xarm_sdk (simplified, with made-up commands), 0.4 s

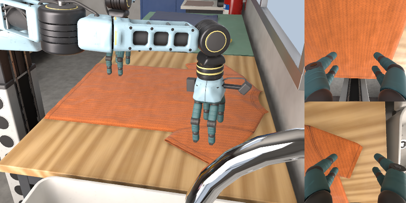R 624 -312 936, 6 -1 -100, -24 -97 -1, 84, tips 19 -49 131, 19 51 131, -19 51 131, -19 -51 131. L 323 -12 964, -6 1 -100, -2 -100 -1, 84, tips 19 50 131, 19 -50 131, -19 -50 131, -19 50 131. Base. Camera 585 -943 1335, -14 87 -47, 99 15 -1
right.set_servo_cartesian([624.0, -311.8, 935.9, -179.7, -3.7, -13.9])
right.set_gripper_position(636)
right.move_thumb(18.6, -48.6, 131.0)
right.move_index(18.6, 51.1, 131.1)
right.move_middle(-18.6, 51.1, 131.1)
right.move_ring(-18.6, -51.1, 131.1)
left.set_servo_cartesian([323.1, -12.4, 964.4, -179.4, 3.6, -1.0])
left.set_gripper_position(640)
left.move_thumb(18.6, 50.0, 131.3)
left.move_index(18.6, -50.3, 131.3)
left.move_middle(-18.6, -50.3, 131.3)
left.move_ring(-18.6, 50.3, 131.3)
base.move(0.0, 0.0, 0.0)

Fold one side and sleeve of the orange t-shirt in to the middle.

right.set_servo_cartesian([622.5, -310.7, 922.0, -179.6, -2.7, -19.0])
right.set_gripper_position(525)
right.move_thumb(18.6, -40.4, 131.0)
right.move_index(18.6, 43.4, 131.1)
right.move_middle(-18.6, 43.4, 131.1)
right.move_ring(-18.6, -43.4, 131.1)
left.set_servo_cartesian([257.1, -73.7, 931.0, -179.8, 5.6, -1.4])
left.set_gripper_position(553)
left.move_thumb(18.6, 43.7, 131.3)
left.move_index(18.6, -44.2, 131.3)
left.move_middle(-18.6, -44.2, 131.3)
left.move_ring(-18.6, 44.2, 131.3)
